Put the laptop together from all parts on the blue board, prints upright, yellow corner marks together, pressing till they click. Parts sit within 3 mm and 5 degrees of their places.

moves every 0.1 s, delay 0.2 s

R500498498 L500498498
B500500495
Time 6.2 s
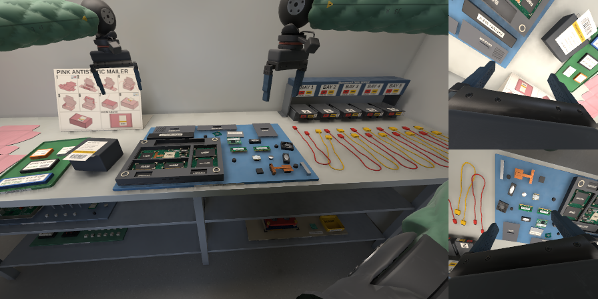C533 R545537386500600500412500452110e656491325 L407540413500600500412500452110e361502296 E472533

B500500483
B500500468
R501499499 B500500455
B500500443
B500500434
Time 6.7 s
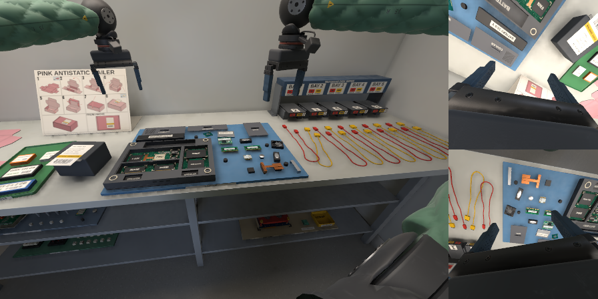C533 R546536386500600500412500452110e655491327 L408540413500600500412500452110e361502294 E472533

L499499498 B500500432
B500500433
B500500439
B500500448
B500500459
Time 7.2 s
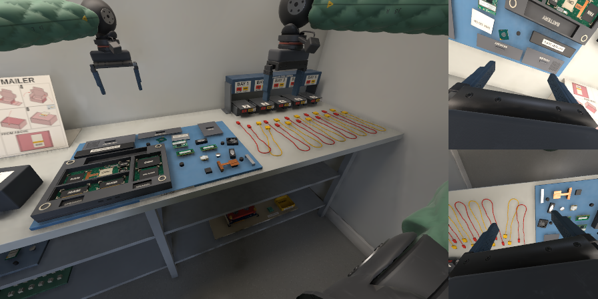C534 R545537386500600500412500452110e653491328 L407540413500600500412500452110e359502293 E472533

B500500474
hold
hold
hold
hold
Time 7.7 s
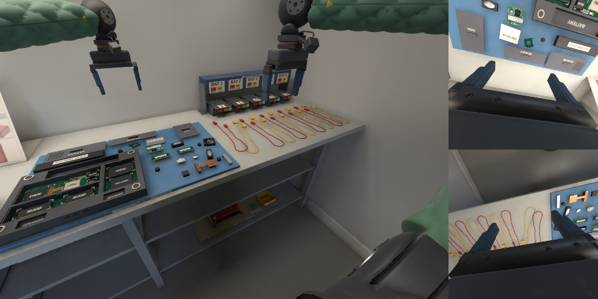C533 R545537386500600500412500452110e655491325 L407540413500600500412500452110e361502296 E472533

hold
B500500500 E504500
E524500
L499499498 E554500
L498499498 E583500
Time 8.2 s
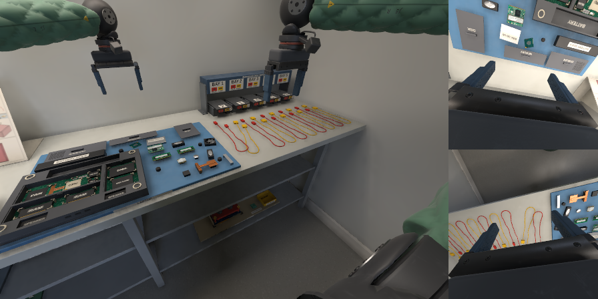C533 R547537386500600500412500453110e656491324 L409540414500600500412500453110e362502297 E472533

E595500
E585500
E557500
hold
hold
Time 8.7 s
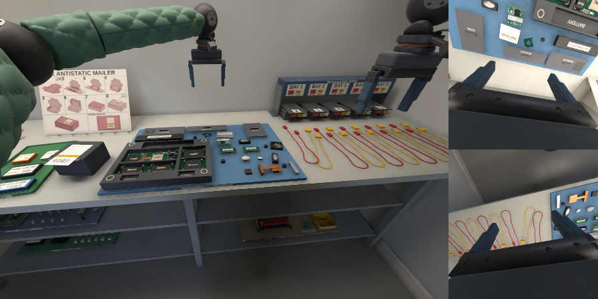C533 R606537354500600500400500493110e681491253 L491540436500600500400500493110e401502348 E496533

hold
hold
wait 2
L506502495500496500460
R501498499 L514508490500492500460
R504499499 L528517482500485500460
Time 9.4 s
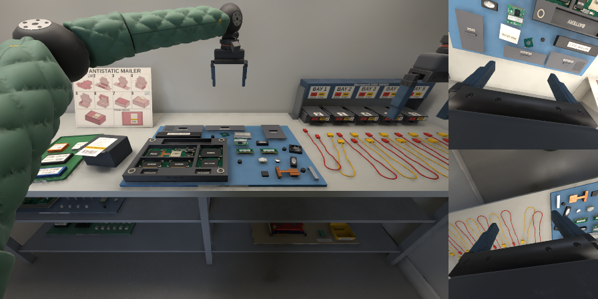C533 R614537347500600500400500499110e682491241 L505540436500600500400500499110e409502355 E500533

R505499499 L540524475500478500460
R506498498 L545527472500475500471
R507498498 L546528471500474500500e529504506
R507498499 L544527472500474499500e531503506
R507498499 L544526472501474499500
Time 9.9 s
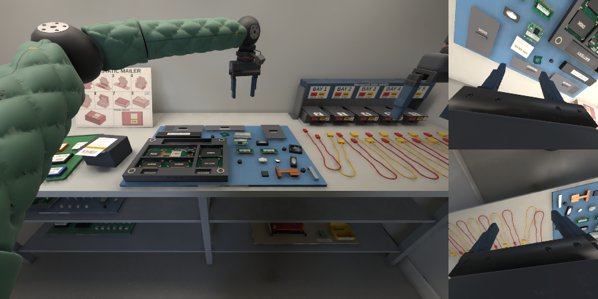C533 R616537347500600500400500499110e683493240 L522550427499600500405499468062e417504357 E500533

R506498499 L544528471500475500500
R506498499 L545527471500475500500
R507498498 L546528472500474499500
R508499498 L545527472500474499500e542506503
R507499499 L544524472500475500500
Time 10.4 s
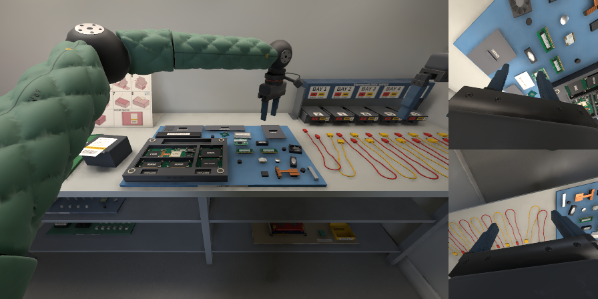C533 R620537347500600500400500499110e684496239 L547566412499600500431499427057e432504359 E500533

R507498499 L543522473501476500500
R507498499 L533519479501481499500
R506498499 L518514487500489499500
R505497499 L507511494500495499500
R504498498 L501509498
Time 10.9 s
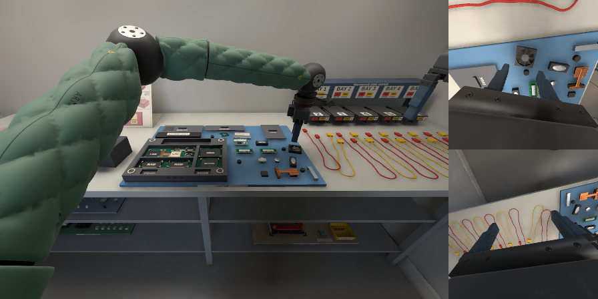C533 R625537347500600500400500499110e685499238 L570580398499600500469500405057e450505359 E500533

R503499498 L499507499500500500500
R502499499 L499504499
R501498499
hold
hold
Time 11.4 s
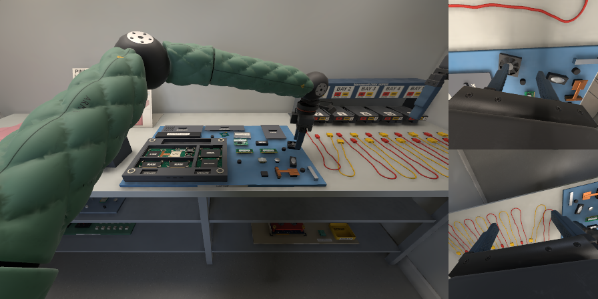C533 R628537347500600500400500499110e686502237 L572586397500600500473500404057e453507360 E500533

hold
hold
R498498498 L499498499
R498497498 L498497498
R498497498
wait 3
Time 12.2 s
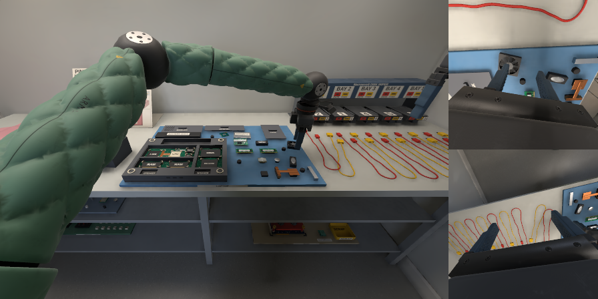C533 R627536347500600500400500499110e686501237 L572585397500600500473500404057e452507360 E500533

L500499507
L501499514
L501499517
L500499516500499500500
L499499510
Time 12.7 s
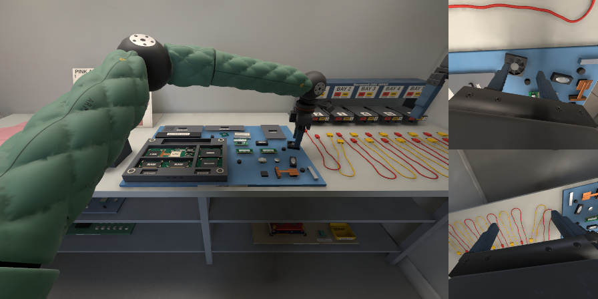C533 R627536347500600500400500499110e686501237 L573586401500600500473500404057e454509360 E500533

L499498504
hold
hold
hold
L499505498
L499512498
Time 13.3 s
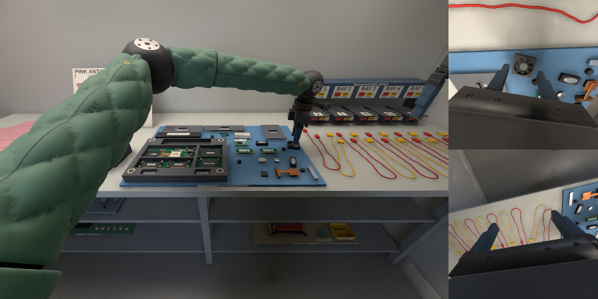C533 R627536347500600500400500499110e686502237 L573586405500600500474500403057e455510360 E500533

L499514499e508511502
L499513499
L500508498
L499504498
L499500499
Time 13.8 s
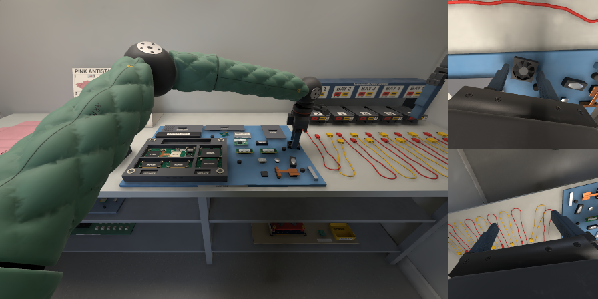C533 R627536347500600500400500499110e686501237 L573592405500600500474500403057e456512361 E500533

L499499499
L499498499500500499460
L499498499500500499460
L499498499500500500460
L499499499500500500460
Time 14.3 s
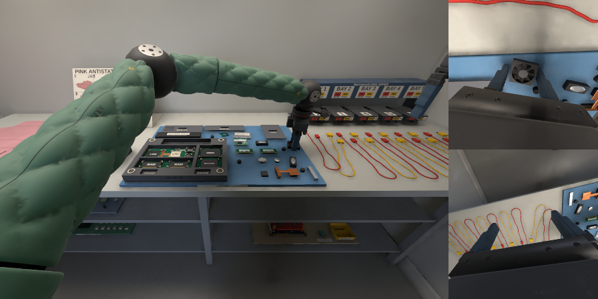C533 R627536347500600500400500499110e686501237 L573593405500600500474500403057e455513361 E500533

L499499499501500500490
L499499499501500500490
L499499499500500500490
hold
hold
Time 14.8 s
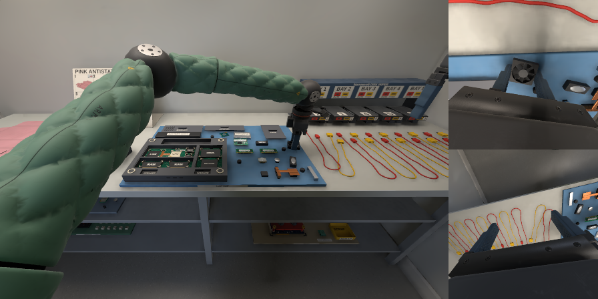C533 R627536347500600500400500499110e686502237 L573593405500600501474501403047e455513361 E500533

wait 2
L499493499
L499486499
L499474499
L497466498
L490471498
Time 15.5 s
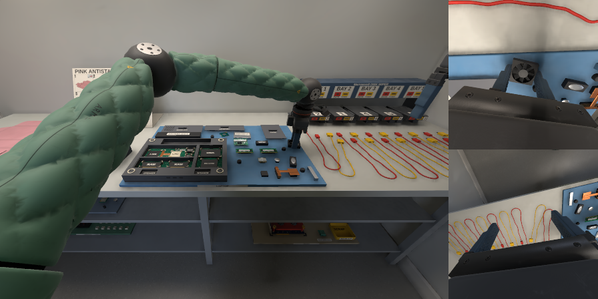C533 R627536347500600500400500499110e686501237 L573591405500600500474500403047e455512361 E500533

L480480497500499500500
L462489495500498500500e471493500
L447492493500497500500e456491499
L440494492499497500500e450494498
L437496491499497500500e448496496
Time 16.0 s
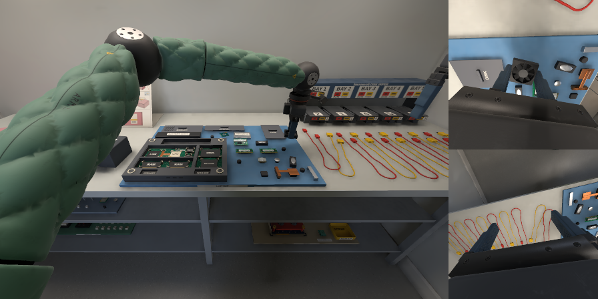C533 R627536347500600500400500499110e686501237 L564579404500600501476501403047e445505359 E500533

L440498491500497500500
L440498491500497501500
L439499491499497501500
L440499492499497500500e451500487
L438498492500496500500
